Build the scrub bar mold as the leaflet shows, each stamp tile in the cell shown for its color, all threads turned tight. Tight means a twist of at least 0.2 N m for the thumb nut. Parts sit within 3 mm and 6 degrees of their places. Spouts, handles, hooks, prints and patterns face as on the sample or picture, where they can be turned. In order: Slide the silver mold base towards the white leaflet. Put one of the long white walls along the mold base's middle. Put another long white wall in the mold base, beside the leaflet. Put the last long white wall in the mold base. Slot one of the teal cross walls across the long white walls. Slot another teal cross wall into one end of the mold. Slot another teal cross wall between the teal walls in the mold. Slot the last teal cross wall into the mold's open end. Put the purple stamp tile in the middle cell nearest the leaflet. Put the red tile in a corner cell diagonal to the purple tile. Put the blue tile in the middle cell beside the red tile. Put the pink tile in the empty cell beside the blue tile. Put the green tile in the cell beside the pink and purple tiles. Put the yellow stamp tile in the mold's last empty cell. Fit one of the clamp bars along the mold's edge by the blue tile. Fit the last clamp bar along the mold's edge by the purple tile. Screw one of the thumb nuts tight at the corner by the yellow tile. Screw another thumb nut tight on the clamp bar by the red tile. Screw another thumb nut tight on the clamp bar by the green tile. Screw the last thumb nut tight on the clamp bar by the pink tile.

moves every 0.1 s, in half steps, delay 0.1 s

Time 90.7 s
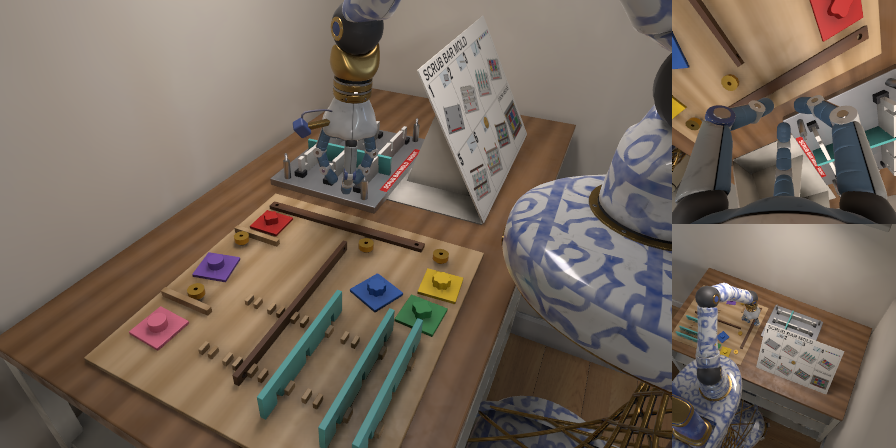C536 R503608425494600501490498599028t500478646i520511647m480511647e545486385

R509500397501470498500
R507498400501470496500
R507498398499470496500
R509500399500468498500
R509500399500468498500
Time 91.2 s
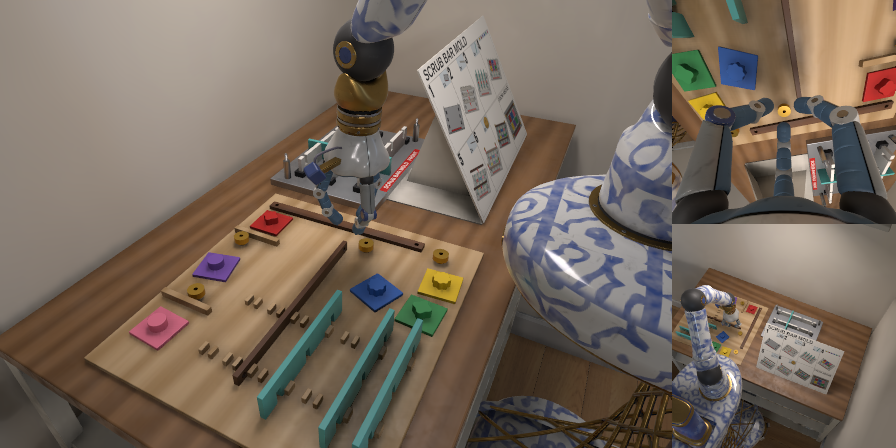C536 R505608397496600501461498592028t500478646i520511647m480511647e551481372

R509500397500470498500
R507500398500470498500
R509502397500470498500
R509502399500470498500
R507502398500468498500e514506454
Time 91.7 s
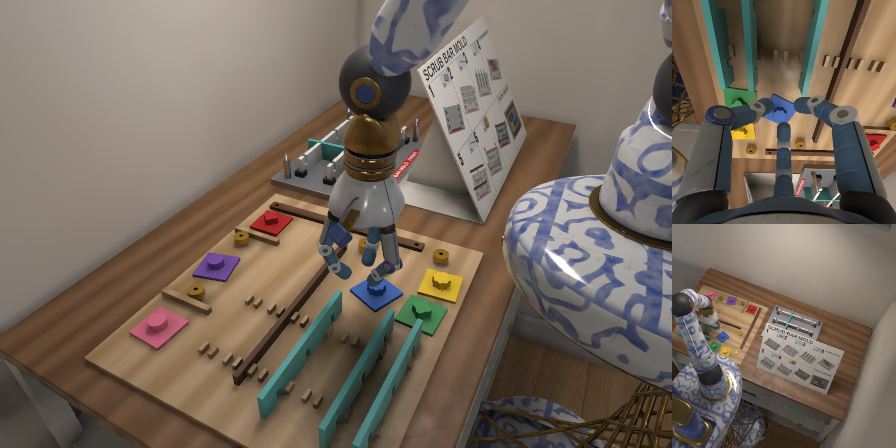C536 R508608368497600500436498576028t500478646i520511647m480511647e557479360

R507504400500468498500e511508452
R508508402500470498500
R506510404500472498500
R507512414498474499500
R507514433498480499500
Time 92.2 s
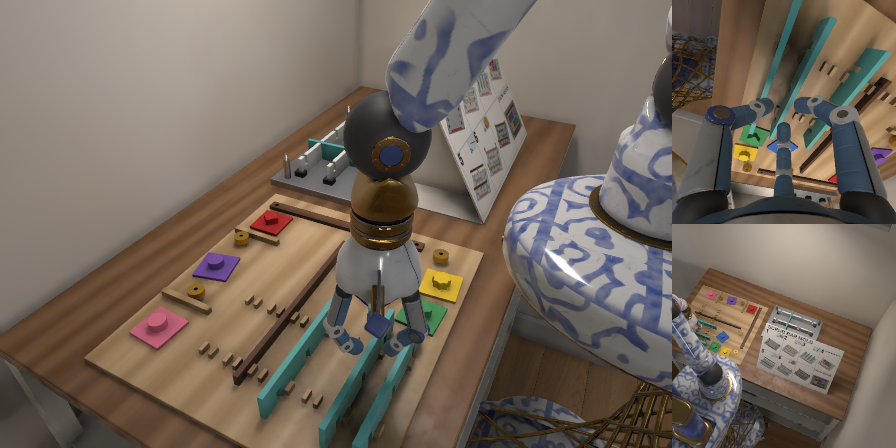C536 R510610340499600500416499555028t500478646i520511647m480511647e560481347

R504514454498486499500
R502516475500492500500
R499512488500496500500
hold
R500500502
